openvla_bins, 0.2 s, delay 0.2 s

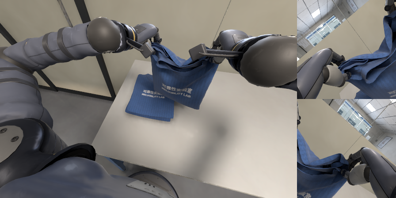R 210 -130 385, 12 15 98, 19 -97 13, 1, tips 18 44 122, 21 60 125, 4 58 125, -13 54 122, -28 56 109. L 23 -184 455, 30 22 93, -52 85 -3, 3, tips 14 -41 123, 23 -59 126, 4 -59 126, -13 -52 122, -28 -53 109. Base. Head 25 52. Camera 1417, 0 -61 -79

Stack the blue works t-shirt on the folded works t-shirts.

128 128 128 128 128 128 0 128 128 128 128 128 128 128 128 128 128 128 128 128 128 128 128 128 128 128 128 128 0 128 128 128 128 128 128 128 128 128 128 128 128 128 128 128 129 128 146 128 128
